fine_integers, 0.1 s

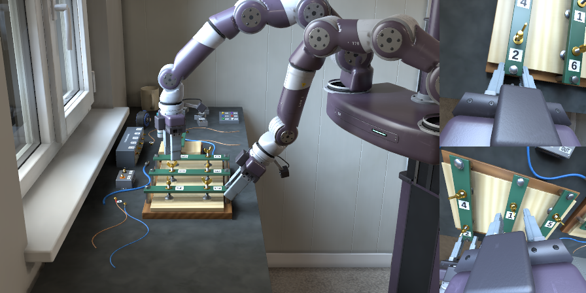R 526 -367 121, 1 1 -100, 5 -100 -1, 43. L 419 -193 56, 57 -24 -79, -38 -92 0, 34. Base. Camera 982 1051 687, -37 -86 -34, -92 39 0
52554,-36713,12113,-31319,-762,-91,4310,41942,-19334,5562,27960,-5579,9681,3371,0,0,0

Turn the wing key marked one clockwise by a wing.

52696,-36920,11769,-31329,-766,-119,4310,41946,-19402,5456,27967,-5596,9627,0,2,-3,-2
